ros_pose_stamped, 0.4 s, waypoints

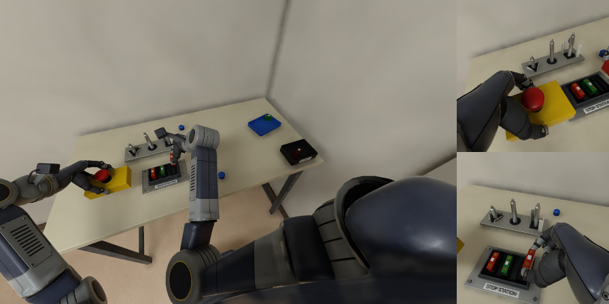R 527 47 92, 2 53 -85, 100 -9 -3, 22, tips 15 21 124, 15 71 125, 6 45 63, -10 43 56, -22 42 51. L 492 266 100, 0 -45 -89, -100 0 0, 70, tips 15 -4 124, 24 -89 125, 6 -89 126, -10 -43 56, -22 -42 51. Base. Head -20 50. Camera 105 -25 562, 60 -22 -77, -34 -94 0
right_pose: {position: {x: 0.5272, y: 0.0469, z: 0.0921}, orientation: {x: -0.711, y: -0.647, z: -0.195, w: 0.195}}
right_gripper: {position: 0.0216}
right_thumb: {thumb_x: 0.0150, thumb_y: 0.0211, thumb_z: 0.1242}
right_index: {index_x: 0.0147, index_y: 0.0709, index_z: 0.1250}
right_middle: {middle_x: 0.0063, middle_y: 0.0446, middle_z: 0.0626}
right_ring: {ring_x: -0.0101, ring_y: 0.0427, ring_z: 0.0563}
right_little: {little_x: -0.0218, little_y: 0.0419, little_z: 0.0512}
left_pose: {position: {x: 0.4922, y: 0.2660, z: 0.1001}, orientation: {x: 0.689, y: -0.687, z: 0.164, w: 0.164}}
left_gripper: {position: 0.0698}
left_thumb: {thumb_x: 0.0155, thumb_y: -0.0042, thumb_z: 0.1245}
left_index: {index_x: 0.0239, index_y: -0.0889, index_z: 0.1253}
left_middle: {middle_x: 0.0061, middle_y: -0.0891, middle_z: 0.1255}
left_ring: {ring_x: -0.0098, ring_y: -0.0433, ring_z: 0.0557}
left_little: {little_x: -0.0222, little_y: -0.0422, little_z: 0.0510}
base: {forward: 0.0000, left: 0.0000, turn_left: 0.000}
head: {pan: -0.350, tilt: 0.871}

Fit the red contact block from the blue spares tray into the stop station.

right_pose: {position: {x: 0.5231, y: 0.0656, z: 0.0585}, orientation: {x: -0.688, y: -0.671, z: -0.187, w: 0.202}}
right_gripper: {position: 0.0068}
right_thumb: {thumb_x: 0.0160, thumb_y: 0.0347, thumb_z: 0.1214}
right_index: {index_x: 0.0164, index_y: 0.0579, index_z: 0.1221}
right_middle: {middle_x: 0.0063, middle_y: 0.0446, middle_z: 0.0625}
right_ring: {ring_x: -0.0106, ring_y: 0.0430, ring_z: 0.0569}
right_little: {little_x: -0.0215, little_y: 0.0419, little_z: 0.0511}
left_pose: {position: {x: 0.4922, y: 0.2661, z: 0.1003}, orientation: {x: 0.689, y: -0.687, z: 0.164, w: 0.164}}
left_gripper: {position: 0.0550}
left_thumb: {thumb_x: 0.0175, thumb_y: -0.0361, thumb_z: 0.1205}
left_index: {index_x: 0.0230, index_y: -0.0719, index_z: 0.1243}
left_middle: {middle_x: 0.0051, middle_y: -0.0741, middle_z: 0.1235}
left_ring: {ring_x: -0.0098, ring_y: -0.0428, ring_z: 0.0558}
left_little: {little_x: -0.0220, little_y: -0.0422, little_z: 0.0511}
base: {forward: -0.0002, left: -0.0002, turn_left: 0.000}
